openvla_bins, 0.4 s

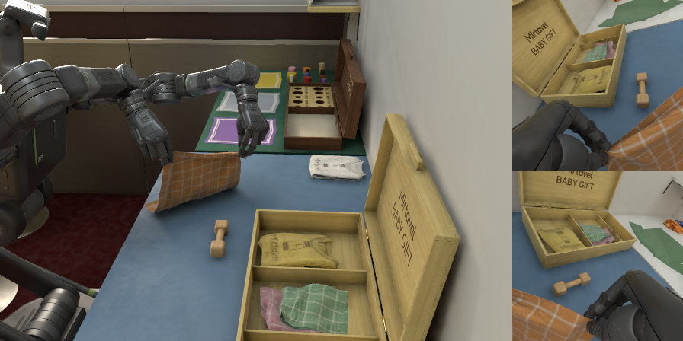R -228 -27 1268, 20 81 56, 52 39 -76, 0, tips 15 40 125, 25 48 125, 6 46 125, -10 43 56, -22 42 51. L -37 -53 1397, -21 91 36, -48 -41 78, 0, tips 13 -38 125, 24 -49 125, 7 -51 126, -10 -43 56, -22 -42 51. Base. Camera 1561, -1 -88 -47

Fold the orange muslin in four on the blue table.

139 153 120 128 128 128 1 128 128 128 128 128 128 128 128 128 128 128 128 128 128 128 138 152 121 128 128 128 0 128 128 128 128 128 128 128 128 128 128 128 128 128 128 128 128 128 128
